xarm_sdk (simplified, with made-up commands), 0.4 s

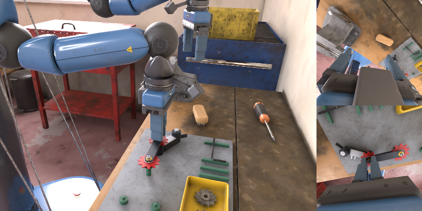R 478 -217 867, 0 0 -100, -27 -96 0, 13. L 575 47 1002, 0 0 -100, 29 -96 0, 94. Base. Camera 491 -740 1202, -3 90 -45, 100 4 2
right.set_servo_cartesian([477.7, -216.7, 866.7, 179.8, 0.1, -15.6])
right.set_gripper_position(117)
left.set_servo_cartesian([574.9, 46.7, 1002.2, -180.0, 0.0, 16.6])
left.set_gripper_position(850)
base.move(0.0, 0.0, 0.0)

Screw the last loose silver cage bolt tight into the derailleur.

right.set_servo_cartesian([477.6, -216.6, 866.7, 179.8, 0.1, -13.5])
right.set_gripper_position(0)
